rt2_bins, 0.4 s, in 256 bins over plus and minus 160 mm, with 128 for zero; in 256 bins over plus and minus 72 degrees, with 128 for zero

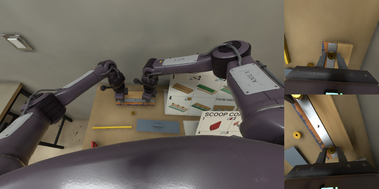R 480 -103 883, -1 0 -100, 85 -52 -1, 34. L 506 65 882, 0 0 -100, 99 -14 0, 34. Base. Head -8 60. Camera 124 -10 1585, 49 -7 -87, -14 -99 0

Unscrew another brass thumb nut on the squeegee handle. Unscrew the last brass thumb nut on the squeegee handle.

0 128 128 127 128 128 42 177 127 128 127 128 128 43 176 128 128 128 128 128
